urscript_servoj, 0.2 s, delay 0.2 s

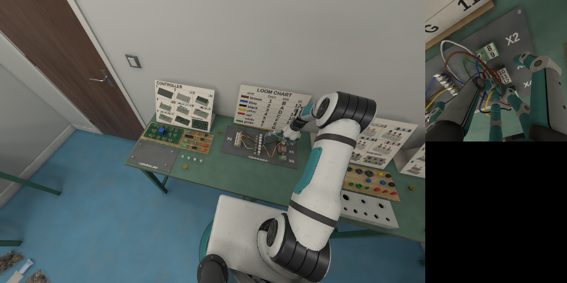R joints 10 55 84 0 41 160, 656 -108 929, 0 0 -100, -99 -17 0, 0, tips 0 -9 147, 59 -19 147, 5 4 144, -6 6 145, -110 -35 131. Torso joints 827. Base. Camera 12 204 1760, 53 14 -83, 25 -97 0
servoj([0.1799, 0.9619, 1.4717, -0.0026, 0.7097, 2.7966])
rq_move(255)
set_thumb([0.000, -0.009, 0.147])
set_index([0.059, -0.019, 0.147])
set_middle([0.005, 0.004, 0.144])
set_ring([-0.006, 0.006, 0.145])
set_little([-0.110, -0.035, 0.131])
set_torso([0.827])
set_base([0.000, 0.000, 0.0000])

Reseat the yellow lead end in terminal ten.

servoj([0.1799, 0.9765, 1.4655, -0.0034, 0.7024, 2.8903])
set_thumb([0.000, -0.003, 0.144])
set_index([0.058, -0.019, 0.147])
set_middle([0.000, 0.000, 0.140])
set_ring([0.000, -0.001, 0.140])
set_little([-0.111, -0.036, 0.129])
set_base([0.000, 0.000, -0.0001])
